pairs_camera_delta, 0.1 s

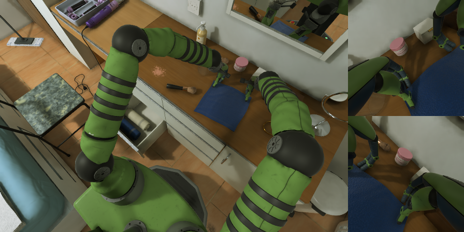R 383 -106 929, -1 52 86, 37 -79 48, 31, tips 15 18 147, 23 65 144, 6 64 143. L 235 -184 981, -3 50 87, -67 63 -39, 32, tips 15 -17 147, 23 -64 143, 6 -64 143. Camera 1536, -4 -43 -90

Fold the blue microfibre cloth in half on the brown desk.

R: position x=+1 y=+1 z=+1 grip=+1 thumb thumb_x=+0 thumb_y=+0 thumb_z=+0 index index_x=+0 index_y=+0 index_z=+0 middle middle_x=+0 middle_y=+0 middle_z=+0 | L: position x=-1 y=+2 z=+2 rotation rx=-0.1 ry=-0.1 rz=+0.0 grip=+2 thumb thumb_x=+1 thumb_y=+1 thumb_z=+0 index index_x=+0 index_y=-3 index_z=+1 middle middle_x=+0 middle_y=+0 middle_z=+0
